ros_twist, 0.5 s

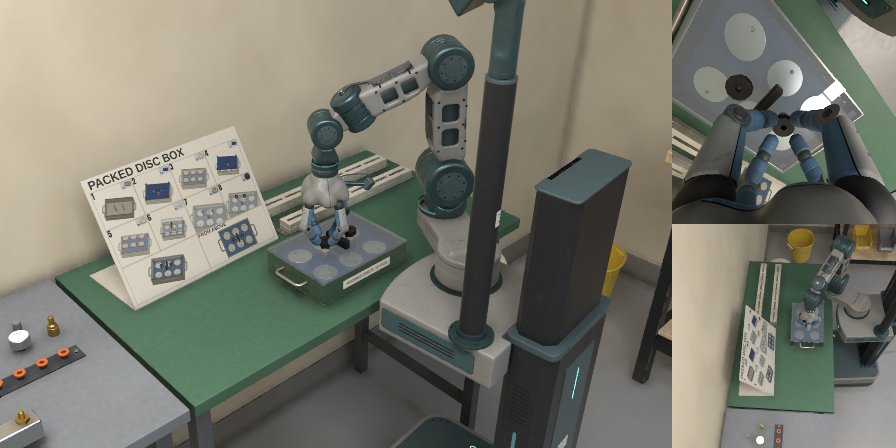R 366 122 107, 0 0 -100, 10 100 0, 29, tips 0 -24 158, 24 0 158, 0 24 158, -24 0 157. Base. Camera -650 1221 1022, 57 -64 -51, -74 -67 0

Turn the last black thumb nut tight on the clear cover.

twist: {linear: {x: 0.000, y: 0.001, z: 0.000}, angular: {x: 0.00, y: 0.00, z: 2.15}}
gripper: {position: 0.029}
thumb: {thumb_x: 0.000, thumb_y: 0.000, thumb_z: 0.000}
index: {index_x: 0.000, index_y: 0.000, index_z: 0.000}
middle: {middle_x: 0.000, middle_y: 0.000, middle_z: 0.000}
ring: {ring_x: 0.000, ring_y: 0.000, ring_z: 0.000}
cmd_vel: {linear: {x: 0.000, y: 0.000}, angular: {z: 0.000}}
